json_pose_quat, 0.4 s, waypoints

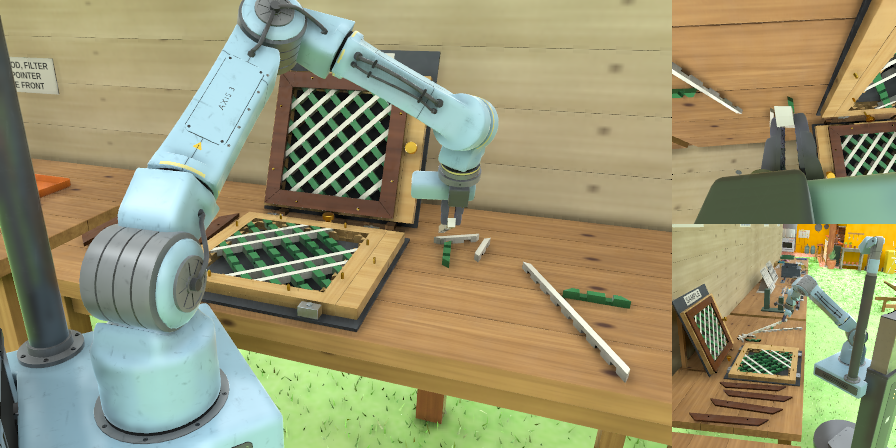R 600 76 176, 21 27 -94, -79 62 0, 11. Base. Camera -24 -606 524, 45 81 -37, 87 -49 0
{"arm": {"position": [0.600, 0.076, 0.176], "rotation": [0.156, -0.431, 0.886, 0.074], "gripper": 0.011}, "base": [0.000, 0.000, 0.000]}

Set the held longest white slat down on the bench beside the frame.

{"arm": {"position": [0.540, 0.047, 0.185], "rotation": [0.247, -0.416, 0.867, 0.119], "gripper": 0.000}}
